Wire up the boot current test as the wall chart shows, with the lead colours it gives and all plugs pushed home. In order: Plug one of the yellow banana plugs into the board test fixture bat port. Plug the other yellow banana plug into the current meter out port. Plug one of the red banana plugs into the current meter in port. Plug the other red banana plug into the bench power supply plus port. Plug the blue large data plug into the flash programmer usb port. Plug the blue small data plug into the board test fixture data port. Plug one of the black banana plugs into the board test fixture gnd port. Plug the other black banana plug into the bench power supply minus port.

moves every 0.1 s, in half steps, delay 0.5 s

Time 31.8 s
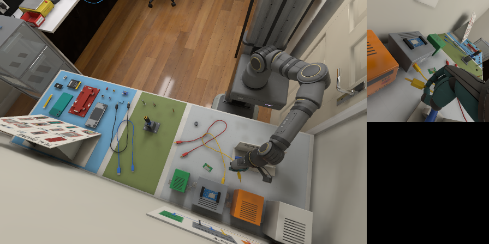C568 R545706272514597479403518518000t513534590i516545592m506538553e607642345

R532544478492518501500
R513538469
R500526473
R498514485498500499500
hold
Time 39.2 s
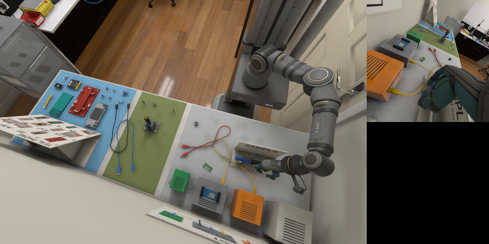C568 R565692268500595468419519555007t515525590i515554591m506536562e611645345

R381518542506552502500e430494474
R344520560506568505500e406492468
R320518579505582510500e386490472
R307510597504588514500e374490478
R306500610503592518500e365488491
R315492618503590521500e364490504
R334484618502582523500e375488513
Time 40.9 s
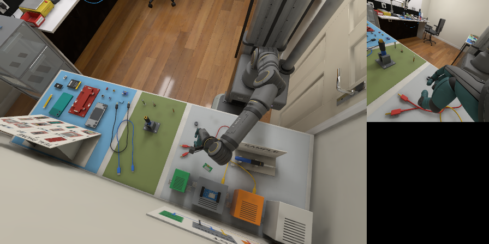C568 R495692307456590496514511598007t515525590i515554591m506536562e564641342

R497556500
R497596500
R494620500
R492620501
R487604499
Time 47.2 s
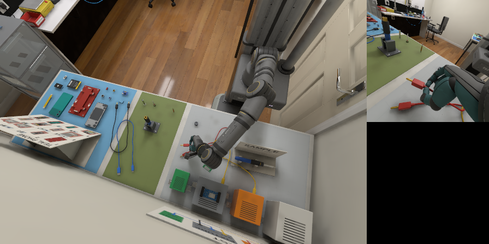C568 R492712304456590494506510599000t515533590i516546591m506538553e564650339

R583490445504444501500t501507497i501494497
R584492446504444501500
R583496447504444501500
R586498447504444501500t501507496
R586502447503444503500
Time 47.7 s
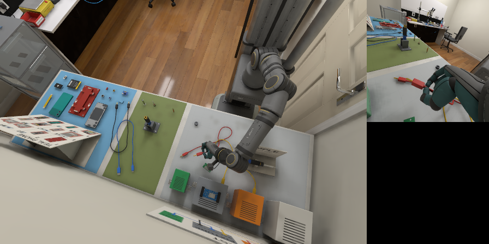C568 R509707292459590482473507596000t515533590i516546591m506538553e578641340

R590506451503446503500
R592512455503446503500
R595520461503450503500
R594528465502454501500
R582542473502462501500
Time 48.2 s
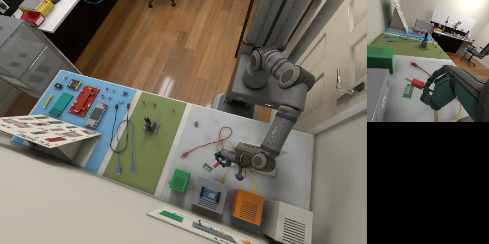C568 R526706281468590471438503578000t515533590i517546592m506538552e589636343

R565552477502470501500
R538552475
R516544466500490500500
R502528473
hold
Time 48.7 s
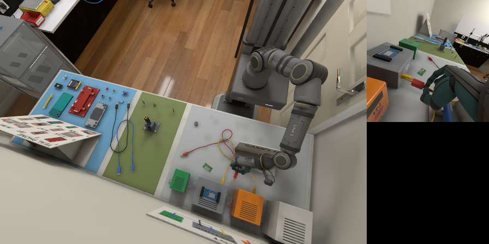C568 R545709272478590463414501551000t515533590i517546592m506538552e598634346

hold
hold
hold
hold
R497498500
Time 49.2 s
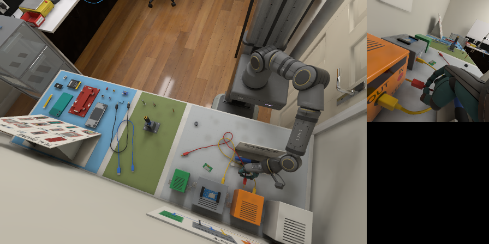C568 R552718266482590461409500542000t515533590i517546592m506538552e600640343

R496498499
hold
R497498500
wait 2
R498498499500504500500
R497500497500506500500
R495500496501510498500
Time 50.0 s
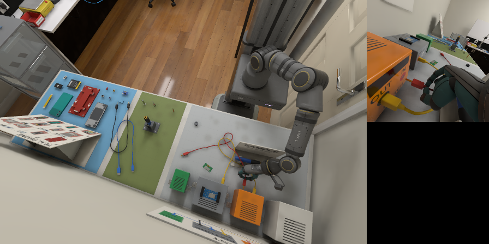C568 R552718266482590461409500542000t515533590i517546592m506538552e600640343

R497500495501510498500
R497500492
R494500489
R492498485
R492498485
R495498488
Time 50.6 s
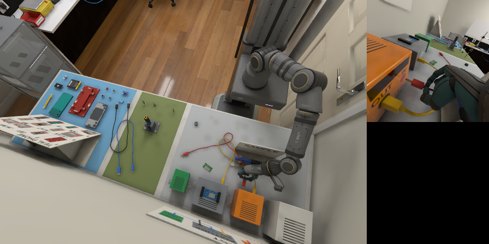C568 R551718265481590462411500546000t515533590i517546592m506538552e599642342

hold
Rt502508496i501492496
R497500497t502509495i501491495
Rt502511494i500490494
Rt502512493i499489493
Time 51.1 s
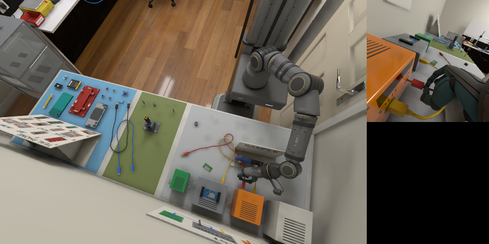C568 R550718263480591463412500547000t514533590i517546592m506538552e597644340

Rt502513492i498488492
Rt503514491i500486490
Rt503512493i501488492
R498500499t502507496i501492496
R497500495t503508496
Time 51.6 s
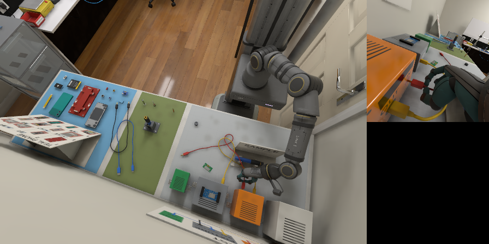C568 R550718263480591463412500547000t514534590i519546592m506538552e597645340

R495500488i501492495
R493498483t503509495i501491494
R494500482t503511494i502489493
R493498481t504512493i503487492
R494498479t503514492i500486491
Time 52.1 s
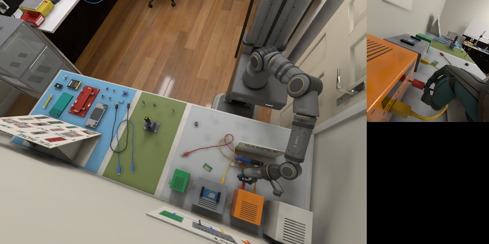C568 R550718262480591463412500547000t513534590i516546592m506538552e597645340

R494500482t504515490i502485489
Rt505517489i504483488
hold
hold
R498498496
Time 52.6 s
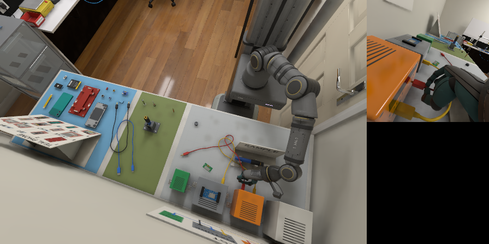C568 R550718260480591463412500547000t512534590i516546591m506538552e596647339

R502500501
R502500504
R502498504
R502498504
hold
hold
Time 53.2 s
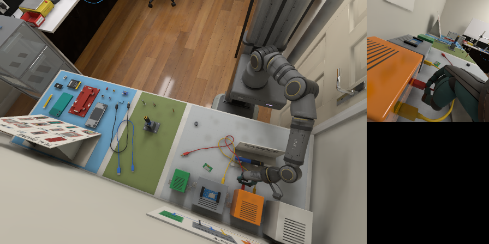C568 R549718260480591463412500547000t512534590i516546591m506538552e596648338

hold
Rt504515490i503486490m500500501
Rt503506495i501494495m500499504
R499500502t502495500i499504500m500499507
Rt502491501i499507500m500500506
Rt502491501i499508500m500500504
Ri499506501
Rt500498500i500502500m500500502
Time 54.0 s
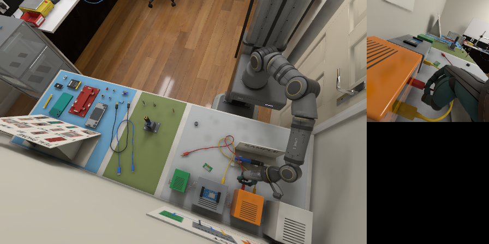C568 R550718260480591463412500547000t513534590i516546591m506538553e596647339

Rm500500503
R499498502i500499500
R500496503
R502484507
R502464515
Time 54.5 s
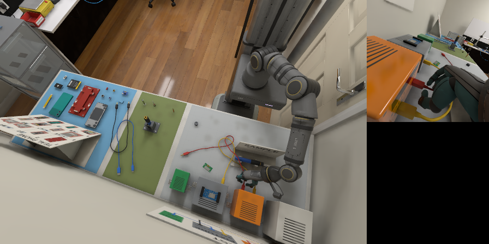C568 R550718260480591463412500547008t515525590i515554591m506537560e596647339

R491448532500504500500
R467444551499510502500e497440531
R438456568497520503500e488444529
R413474578495530503500
R399490582493540505500
R392500581492548506500
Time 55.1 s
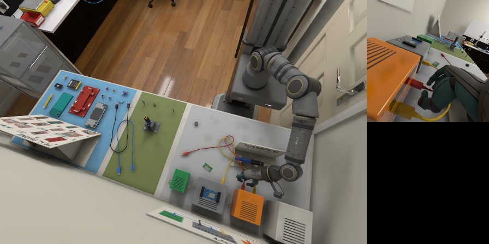C568 R550715261480591462412500547007t515525590i515553592m506537562e597643341

R391508580492552509500
R389512579492554509500
R389516579494554510500
R389518579494554510500
R391522577495550509500
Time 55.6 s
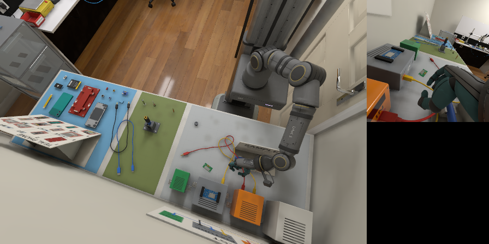C568 R536709275472589464421500561007t515525590i515553592m506537562e594634345

R393528574495546509500
R402534563496536507500
R417538547498524506500
R440534530500514503500
R464522514
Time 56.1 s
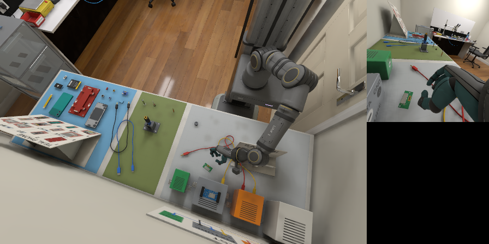C568 R513711291454585473449500586007t515525590i515553592m506537562e587639341

hold
hold
hold
hold
R488512495t500504500i500496500
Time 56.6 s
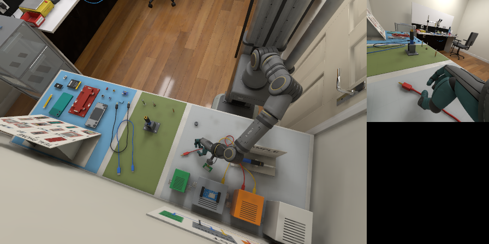C568 R495718302446582482468500595007t515525590i515553592m506537562e578646338

R477524490t500503499i501496499m500500499
R468536488500498500500t500501500i500498500m499500500
R471540488i500498499
R478534492t501505498i501493497m500500498
R486526495t500502500i500500501m500500501
R491516498t501504498i501496498m500500499
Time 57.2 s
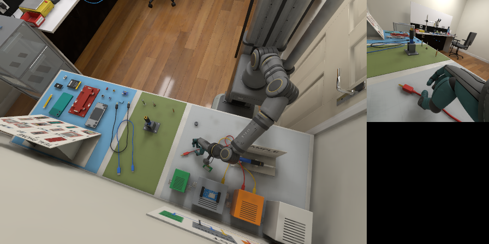C568 R494720302446582482469500595005t515527590i515552592m506537562e576648337

R493508499t499499502i499503502m500500501
R493506499t500499501
Rm500500501
R496502499
Ri500501500
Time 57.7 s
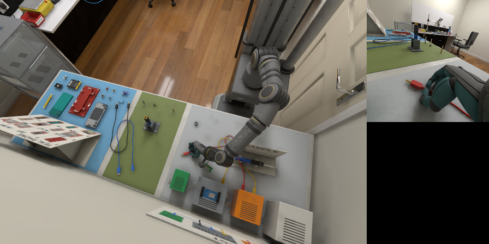C568 R489726300446582482468500595000t515530589i516548591m505536562e572654335

hold
hold
Rt499504501i500496501
hold
Ri501495500
Rt500500499i500499499
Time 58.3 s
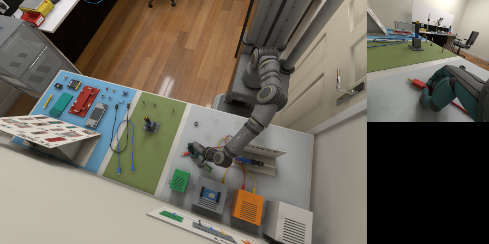C568 R488727300446582482468500595001t515530590i515549591m505536562e571655335

Rt500506496i501493496m500500499
Rt501512493i502488492m500500497
Rt502516491i503485490
Rm500500497
R500498500m500500497
R499494502
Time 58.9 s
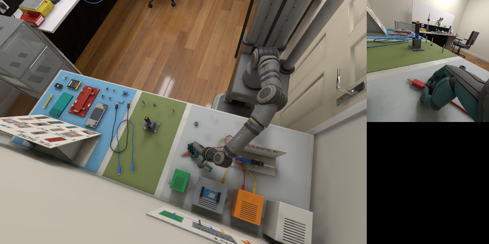C568 R488727300446582482468500595000t515532590i515547592m505536562e571655335

R499484502m500500497
R500472500t501510494i502490494
R500462500t501506497i501494497m500500497
R500456500
R497454500
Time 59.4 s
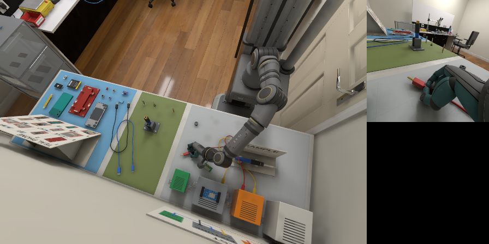C568 R488727299446582482468500595000t515533590i516545591m505536557e571655335

R499460502m500501499
R499470502
hold
R500492500
hold
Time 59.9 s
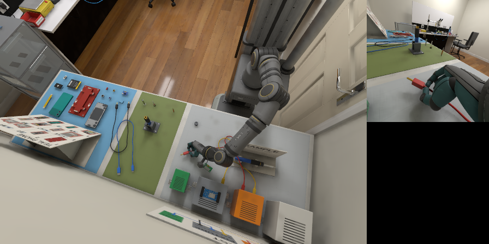C568 R488720299446582482468500595000t515532590i517545592m505536554e572651336

hold
hold
hold
hold
hold
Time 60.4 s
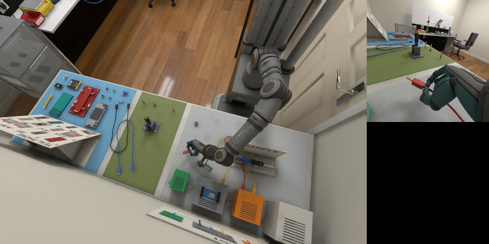C568 R488717300446582482468500595000t515532590i517545592m505537553e573649337

R500500500
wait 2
R510480495498496499500
R525462487497494497500
R551448475495488496500
R574446466494484495500
R593454457492480493500
R603464452491476492500t500508496i500493496m500501499
R607474447491474489500t501509495i501491495e544452528
R608480446489472488500t501511494i502490494
R608486446491470486500t502512493i503489493
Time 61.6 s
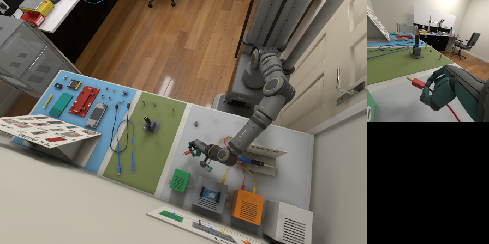C568 R493711297448583478464502593000t515532590i517545592m505537553e577643339

R608490446491468486500t502513492i503487492
R610494444492466485500t502515491i503486491
R608494446490466484500t502513492i503487492
R610496447492466482500t501510495i502491495
R610498450492466482500t500507496i501494496
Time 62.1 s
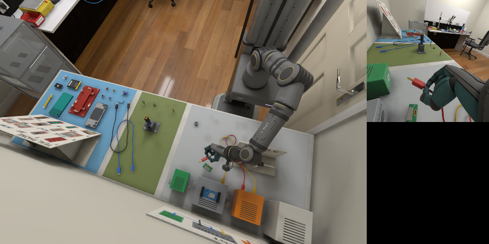C568 R514705286458584464449510585000t515533590i516545591m505538552e587633345

R612500454493466483500
R610502455493466483500t501507496
R613504455496466483500
R613506455496468483500
R615510459496470483500
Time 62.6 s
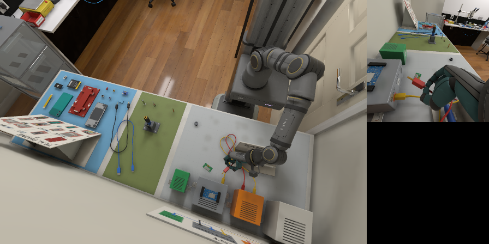C568 R537703275477584452432522570000t515533590i516545592m505538552e592629349

R615514459496472483500
R614522464498474485500
R611530464499476486500
R599548469499478489500
R580562472499482492500
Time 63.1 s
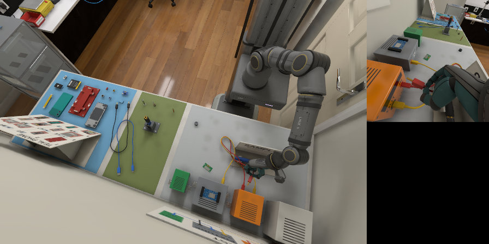C568 R561704266499584446421532552000t515533590i516546592m505538552e596628351

R548562470500488494500
R520550467
R502530473
hold
hold
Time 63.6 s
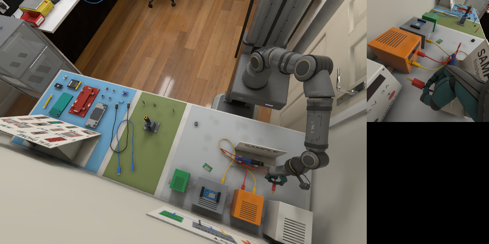C568 R584710258516583446416540537000t515533590i516546591m505538552e600633348

R498498499498500499500
hold
hold
hold
hold
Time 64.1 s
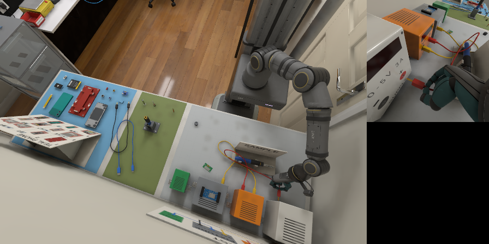C568 R589719253519583447416542534000t515533590i516546592m505538552e600639344

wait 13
R497498500
R496498499500502500500
R493498496501504498500
R492498493
R492498491
R494498489
R495498485
R493498483
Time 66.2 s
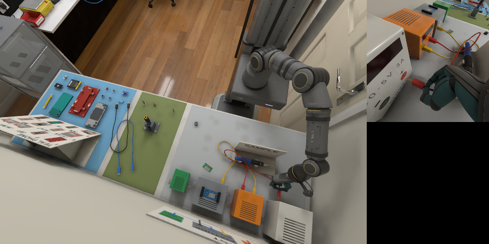C568 R588718253519582447416542535000t515533590i516546592m505538552e600639343

hold
R495500493
Rt502509496i502491496
Rt502510495i502490495
Rt502511493i502489493
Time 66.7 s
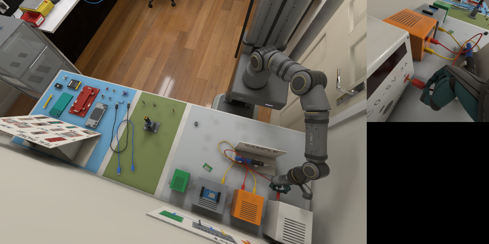C568 R587718250519583447417542536000t515533590i516546591m505538552e599642342

Rt502513493i501487492
R497498495t503517489i503484488
R495498490
R495498485i503483488
R494498482
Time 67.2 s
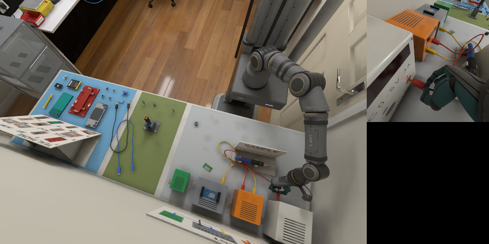C568 R587718250519582447417542536000t514533590i516546592m505538552e598643341

R494498482
R493498481
R493498481
hold
hold
R495498490
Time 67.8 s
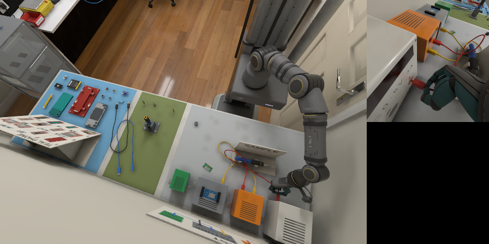C568 R587718248519583447417542536000t513533590i516546591m505538552e598645340

hold
hold
R498498496
R500500500
R502500504
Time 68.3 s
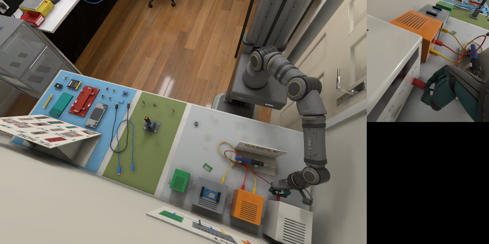C568 R586718247519583447417542536000t513534590i516546591m505538552e597647339

R502500504
R502500504
hold
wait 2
Rt503515491i503485490m500499501
R502500501t502506495i501494495m500499504
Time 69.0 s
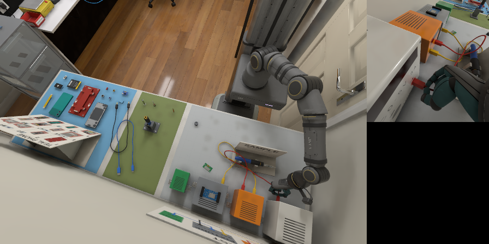C568 R586718247519582447417543536000t514533590i516545591m505538552e598645340

R500500500t501496500i499504499m500500506
Rt501492501i499508500m500499509
Rt501492501i499508501
Rt500494501i499506501m500499503
Rt500498500i500502500m500500501
hold
R499498502i500499500
R499496504
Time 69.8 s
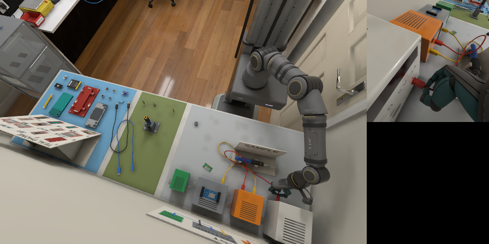C568 R587718247519582447417543536002t515529590i515550591m505537560e598646340

R498486509
R494470516
R490442523
R488412532
R489396531
R492400522
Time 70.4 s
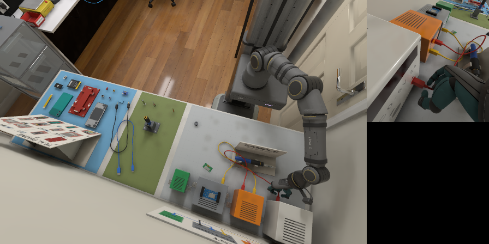C568 R587718248519582447417542536007t515525590i515554592m505536562e598645340

R494424510
R497456503
hold
hold
hold
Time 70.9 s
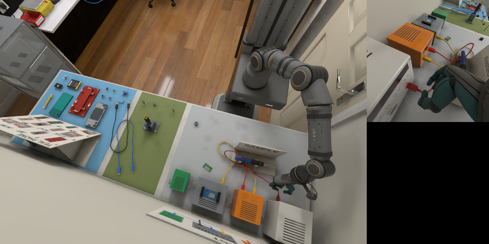C568 R585704252519582446417543535007t515525590i515553592m505536562e597633346

hold
hold
B501494500
B502483500
B503471500
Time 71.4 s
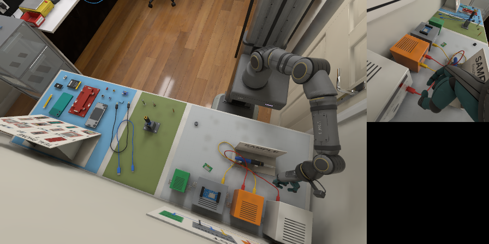C568 R585697253519582447417542536007t515525590i515553592m505536562e597632348

B504459501
B506450501
B507442501
B507436500
B507432500
B508431501
